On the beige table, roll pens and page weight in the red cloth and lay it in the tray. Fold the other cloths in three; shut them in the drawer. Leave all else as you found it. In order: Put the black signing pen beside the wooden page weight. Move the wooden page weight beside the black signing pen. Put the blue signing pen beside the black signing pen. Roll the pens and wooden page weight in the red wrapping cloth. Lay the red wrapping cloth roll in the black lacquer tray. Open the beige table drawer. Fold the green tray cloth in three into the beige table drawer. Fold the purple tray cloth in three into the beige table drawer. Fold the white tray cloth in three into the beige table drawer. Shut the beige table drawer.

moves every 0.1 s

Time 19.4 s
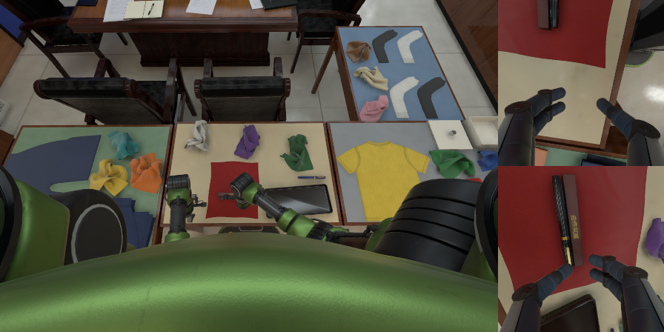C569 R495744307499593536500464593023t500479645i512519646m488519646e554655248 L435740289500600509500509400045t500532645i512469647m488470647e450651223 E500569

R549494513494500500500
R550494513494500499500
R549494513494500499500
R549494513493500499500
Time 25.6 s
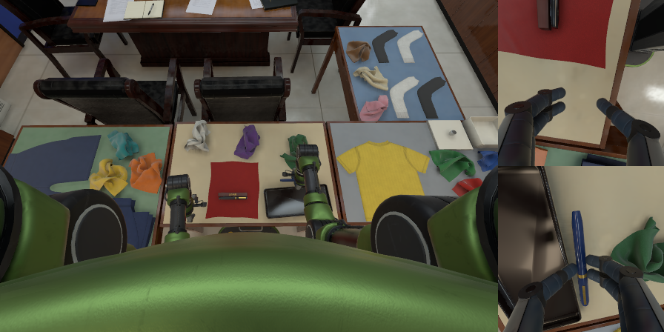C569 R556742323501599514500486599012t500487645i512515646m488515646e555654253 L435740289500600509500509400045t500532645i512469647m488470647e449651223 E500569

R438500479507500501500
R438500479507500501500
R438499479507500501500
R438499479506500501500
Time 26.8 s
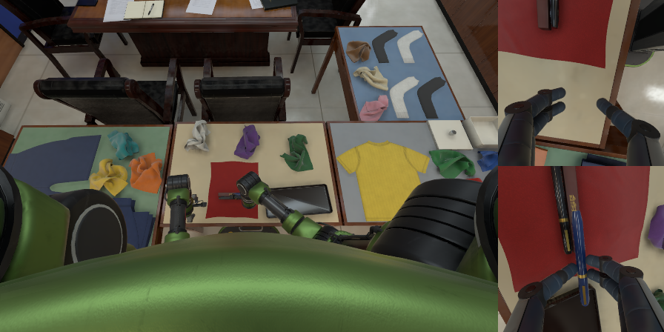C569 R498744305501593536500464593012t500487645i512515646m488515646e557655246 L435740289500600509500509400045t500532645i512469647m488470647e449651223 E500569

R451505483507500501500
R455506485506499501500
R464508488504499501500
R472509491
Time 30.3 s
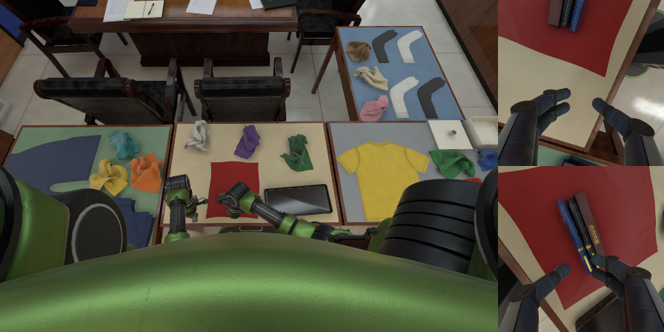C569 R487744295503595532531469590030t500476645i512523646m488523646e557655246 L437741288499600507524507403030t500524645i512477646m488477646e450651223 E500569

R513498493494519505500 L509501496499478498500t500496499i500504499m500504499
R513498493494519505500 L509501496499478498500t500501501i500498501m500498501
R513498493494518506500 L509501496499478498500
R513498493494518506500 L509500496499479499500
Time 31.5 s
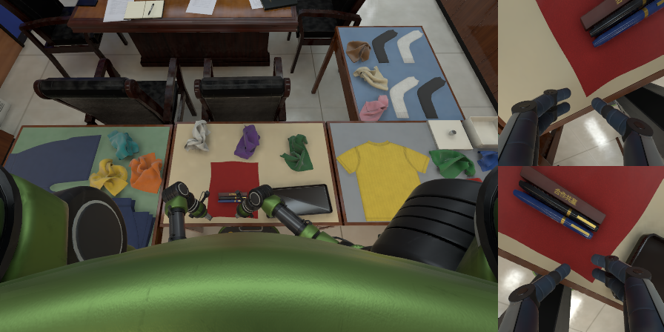C569 R498743288501599511583493555030t500476645i512523646m488523646e568653235 L446742285500600503583502445030t500524645i512477647m488477647e453650218 E500569

R507504494497520501500 L510505497499480500500
R506504494497520501500 L510505497500480500500
R506504494496520501500 L510505497500480499500
R506504493496520502500 L510506497500480499500
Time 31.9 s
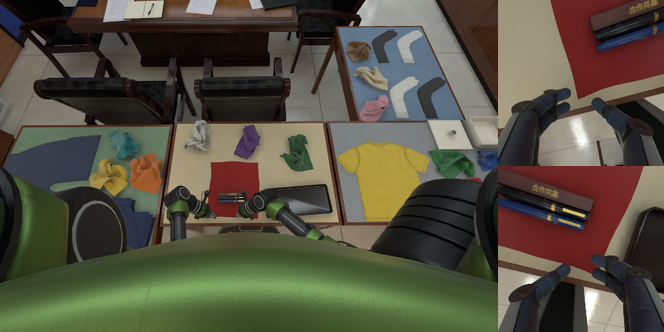C569 R500745286502600507594496535030t500476645i512523646m488523646e570652232 L449744284499600502594501465030t500524645i512477647m488477647e454649215 E500569

R506504494496520502500 L511506497499479499500
R506504494496520502500 L511506497499479499500
R507505494496520501500 L511505497499480499500
R506504494497519501500 L509505497500481500500
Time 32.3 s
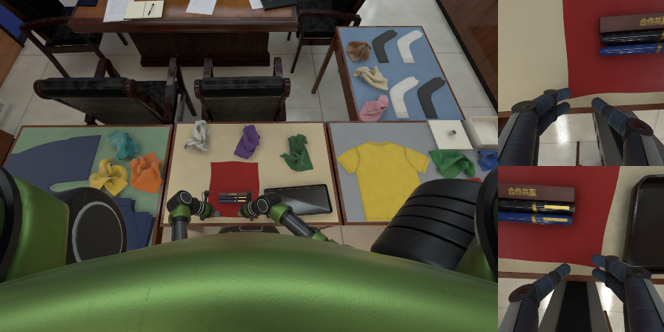C569 R502746284501600502599499513030t500476645i512523646m488523646e572651230 L453746283500600500599500488030t500524645i512477647m488477647e453648213 E500569

R504503496498514501500 L507504498500486500500
hold
hold
hold
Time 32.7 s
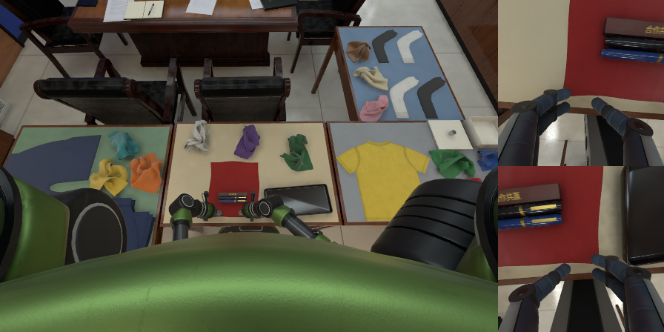C569 R503747283500600500600500500030t500476645i512523646m488523646e574651229 L455747283500600500600500500030t500524645i512477647m488477647e453647211 E500569

R500500499
hold
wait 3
L499500501
hold
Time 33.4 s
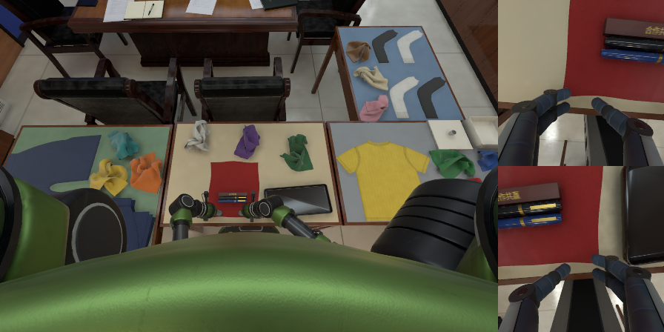C569 R503747283500600500600500500030t500476645i512523646m488523646e574651229 L455747283500600500600500500030t500524645i512477647m488477647e453647211 E500569

hold
hold
R500505501 L500504500
R501509502 L500508501
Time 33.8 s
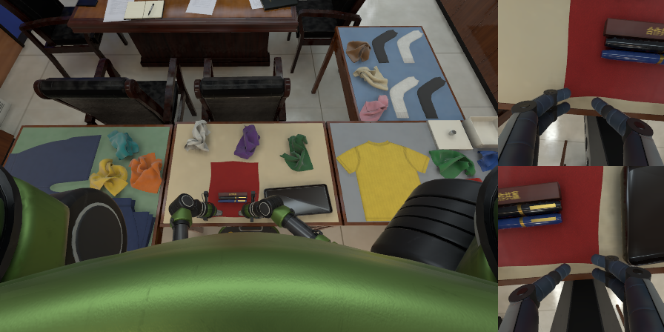C569 R503748283500600500600500500030t500476645i512523646m488523646e574651229 L454748283500600500600500500030t500524645i512477647m488477647e453647211 E500569

R501513503 L500512501
R501514503 L500513501
R500512502 L500511501
R500509501 L500509501
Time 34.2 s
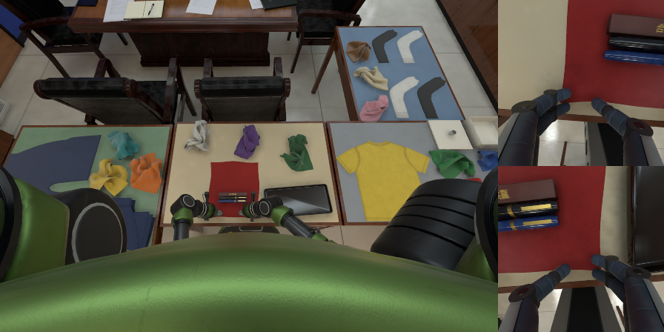C569 R503752284500600500600500500030t500476645i512523646m488523646e572652230 L454752284500600500600500500030t500524645i512477647m488477647e452648213 E500569

R500507500 L500507501
R500506500 L500506500
R500504500
hold
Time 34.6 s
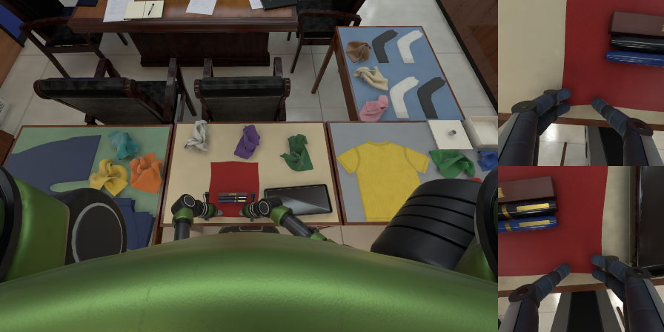C569 R503754284500600500600500500030t500476645i512523646m488523646e571652231 L454754284500600500600500500030t500524645i512477647m488477647e452648215 E500569

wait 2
R499500499t500502500i500498500m500498500 L501500499i500501500m500501500
R498500499t500504499i500497499m500497499 L502500499t500493498i500506498m500506498
Rt500503500i500497500m500498500 L503500499t500485495i500512496m500512496
R497500500t500505499i500497500m500497500 Lt500479491i500516494m500516494
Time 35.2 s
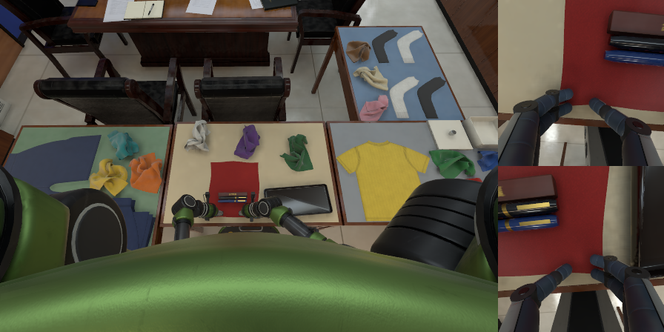C569 R503754284500600500600500500025t500479645i512521646m488521646e571652231 L455754284500600500600500500018t500517643i512482645m488483645e452648215 E500569

R497500500t500512496i500491498m500491498 L503500500t500483493i500514496m500513496
R497500500t500502501i500498501m500498501 L503500500t500507505i500496504m500496504
R497499500t500500502i500497501m500497501 L503500500t500511506i500493504m500493504
R497499500t500500501i500499500m500499500 L503500500t500502502i500499501m500500501
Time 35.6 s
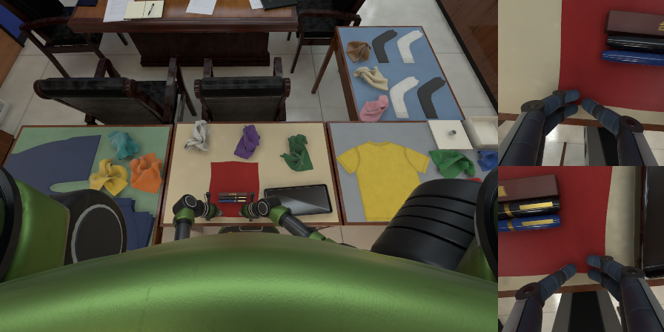C569 R502754284500600500600500500016t500484645i512517646m488517646e570652232 L456754284500600500600500500008t500512643i512487645m488487645e451648214 E500569

R497499500t500510496i500492497m500492497 L503500499t500502501i500500501m500499500
R497500500t500504500i500495500m500496500 L503500499t500495499i500505499m500504499
R496500499i500498501 L503500499t500503502i500498501m500498501
Rt500500503i500499502m500499502 L503499500t500498500i500502499m500502500
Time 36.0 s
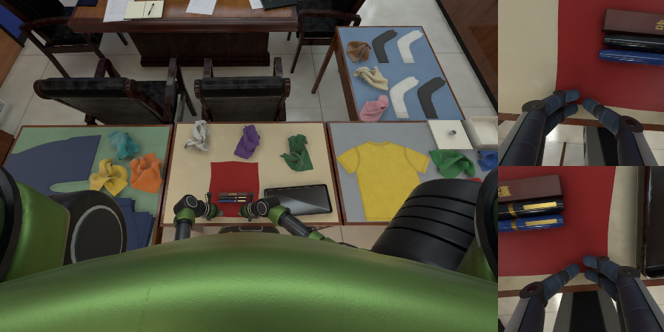C569 R501754284500600500600500500006t500489644i512511646m488512646e570652233 L457754284500600500600500500004t500511643i512489645m488489645e450648214 E500569

R497500500t500503501i500496501m500497501 L503499500t500502502i500500501m500500501
R498500500t500504500i500495500m500496500 L503500500t500499501i500502501m500502501
Rt500505500i500494500m500495500 L502500500t500498501i500502501m500502501
Rt500505500i500494500m500495500 Lt500497501i500504501m500503501
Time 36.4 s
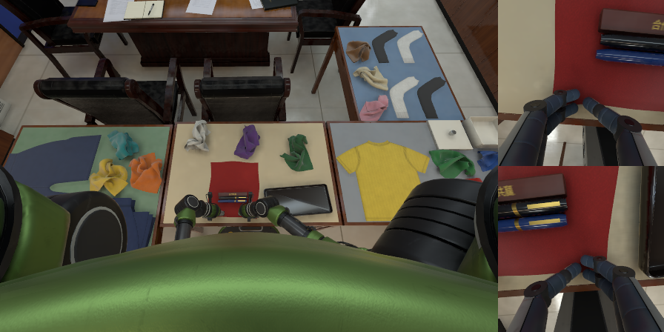C569 R500754284500600500600500500000t500492645i512507647m488509647e570652233 L458754284500600500600500500004t500511645i512490646m488490646e449648214 E500569

Rt500505500i500494500m500495500 Lt500496500i500504500m500504500
Rt500505500i500494500m500494500 Lt500496500i500505500m500505500
Ri500495499m500494499 Lt500495500i500505500m500505500
Rt500509496i500492497m500493497 Lt500496500i500505500m500505500
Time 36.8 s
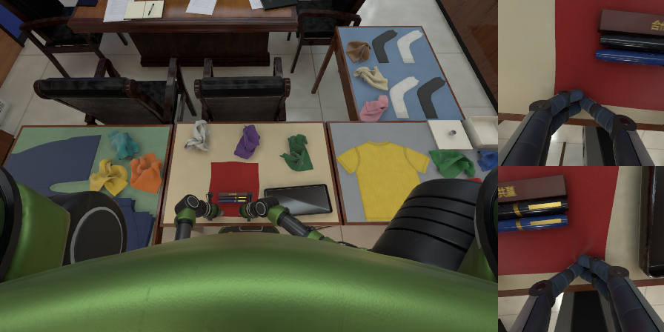C569 R500754284500600500600500500000t500495647i512504648m488504648e570652233 L458754284500600500600500500000t500506645i512495647m488494647e449648214 E500569

Rt500518490i500485492m500487493 Lt500495500i500505500m500505500
Rt500524485i500480489m500482490 Lt500494497i500505498m500505498
Rt500522487m500483491 Lt500485492i500512494m500511494
Ri500482491 Lt500479487i500518490m500517491
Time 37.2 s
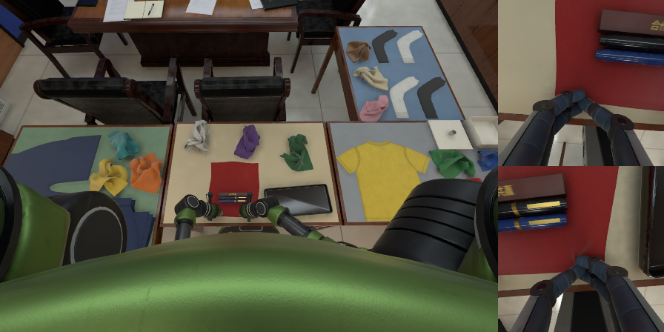C569 R500754284500600500600500500000t500499645i512501647m488502646e570652233 L458754284500600500600500500000t500504645i512497647m488497647e449648214 E500569

Ri500483491 Lt500479488
Li500517491m500516492
R499500500
hold
Lt500504502i500497501m500498501
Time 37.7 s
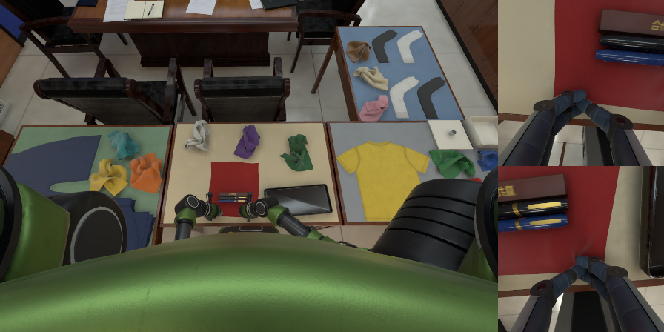C569 R500754284500600500600500500000t500499645i512501647m488502646e570652233 L458754284500600500600500500000t500502644i512499646m488498646e449648214 E500569

R500500500
Lt500483490i500515492m500514492
Lt500479488i500519491m500517491
hold
